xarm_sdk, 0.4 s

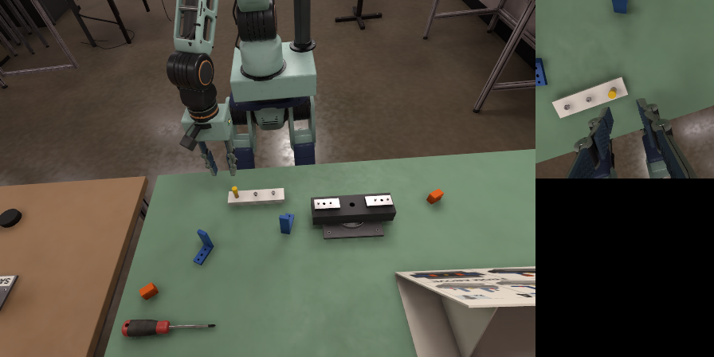R 404 -109 129, -1 0 -100, -8 -100 0, 39. Base. Camera 925 68 705, -63 -8 -77, 0 99 -10
arm.set_servo_cartesian([403.9, -109.4, 128.9, 179.8, 0.3, -4.7])
arm.set_gripper_position(240)
base.move(0.0, 0.0, 0.0)

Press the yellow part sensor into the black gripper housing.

arm.set_servo_cartesian([418.8, -86.5, 97.4, 180.1, -0.1, -5.7])
base.move(-0.1, 0.1, 0.0)
